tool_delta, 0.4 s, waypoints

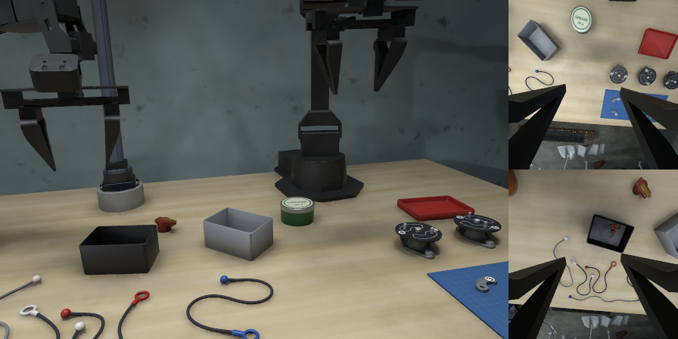R -251 122 497, -1 100 -2, 94 2 34, 66. L 150 32 542, 1 100 3, 97 -2 25, 65. Camera 299, -1 28 96, 100 3 0

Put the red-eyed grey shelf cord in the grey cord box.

R512465511502501499500 L507464513500498502486
